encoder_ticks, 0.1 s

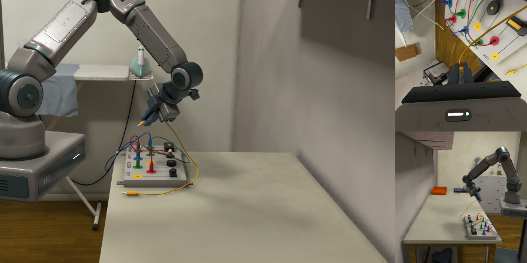R joints -62 43 -54 115 -123 -92 107, 351 251 196, -60 38 -70, 52 -48 -70, 10. Torso joints 516. Camera 747 -1270 605, -15 95 -27, 99 17 4
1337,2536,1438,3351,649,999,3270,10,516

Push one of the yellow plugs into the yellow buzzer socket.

1338,2518,1461,3345,658,1017,3187,0,516
